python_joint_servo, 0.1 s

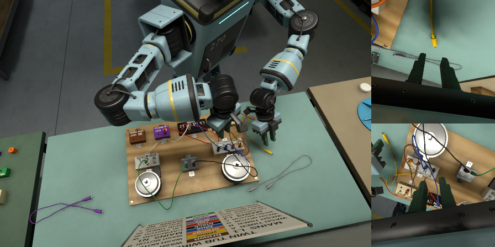R joints 114 73 -92 125 -87 91 52, 380 -337 235, 15 0 -99, 1 -100 0, 23. L joints 100 -14 -113 71 63 -62 88, 501 -159 68, 52 -11 -85, 19 98 -1, 28. Torso joints 503. Base. Camera 546 -642 916, -37 30 -88, 70 71 -5
right.servo_j([1.994, 1.273, -1.601, 2.182, -1.523, 1.593, 0.902])
right.gripper.move(0.023)
left.servo_j([1.754, -0.247, -1.981, 1.237, 1.095, -1.081, 1.538])
left.gripper.move(0.028)
torso.move(0.503)
base.move(0.000, 0.000, 0.000)

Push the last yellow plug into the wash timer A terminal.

right.servo_j([1.996, 1.274, -1.600, 2.182, -1.522, 1.594, 0.901])
left.servo_j([1.720, -0.262, -2.009, 1.213, 1.009, -1.064, 1.588])
